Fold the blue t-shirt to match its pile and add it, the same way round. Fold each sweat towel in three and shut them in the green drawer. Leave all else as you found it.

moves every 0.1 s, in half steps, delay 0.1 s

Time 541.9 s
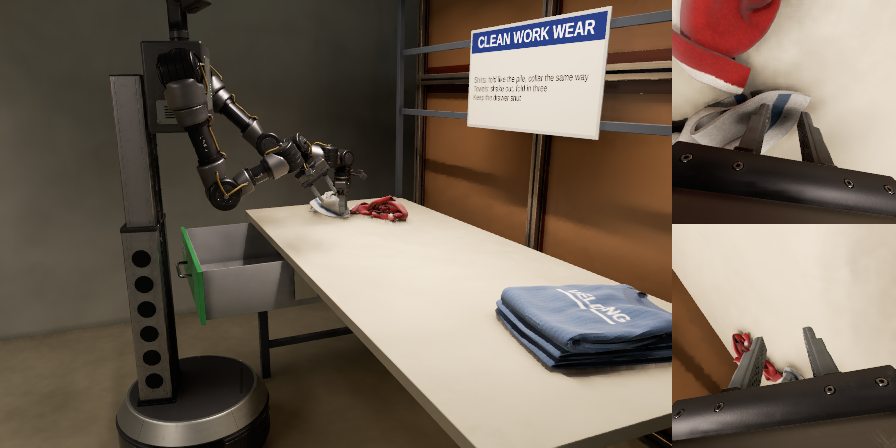C514 R490590709549583528420555477044e410575656 L503623791501600501478501402034e432551773

hold
hold
hold
hold
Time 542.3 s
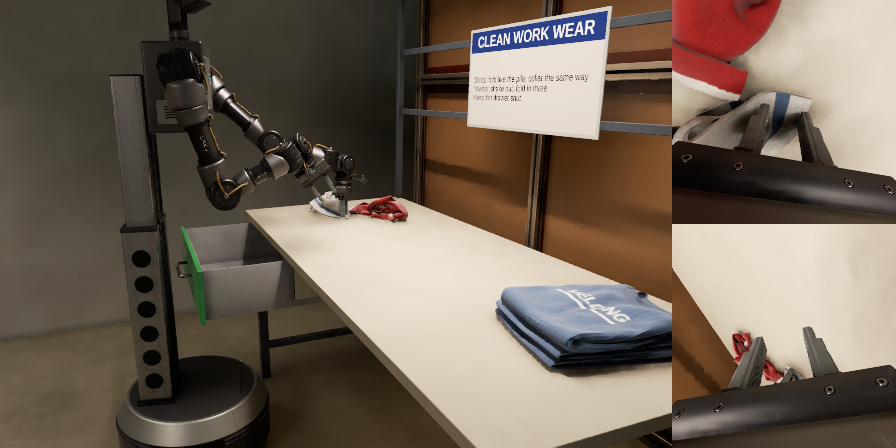C514 R490590709549583528420555477044e410575656 L503627791501600501478501402034e433550773

L500504500
L500506500
L500508500
L500508500
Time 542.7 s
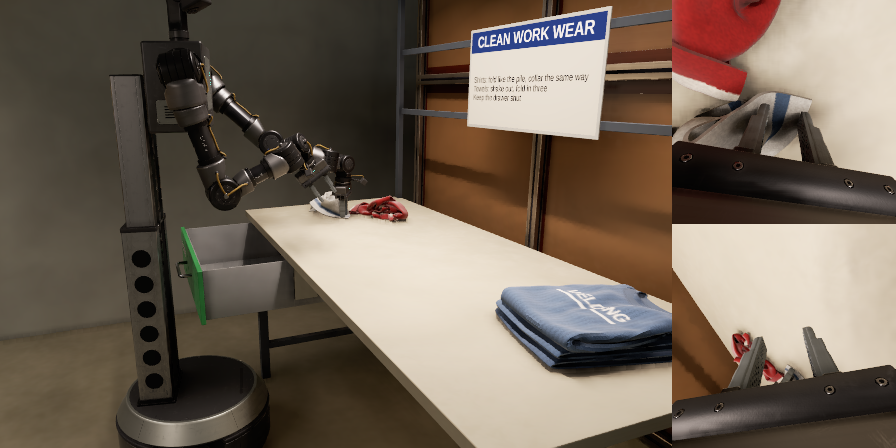C514 R490590709549583528420555477044e410575656 L503627791501600501478501402034e434549773

L500508500
L498510501498500501500
hold
L498508501
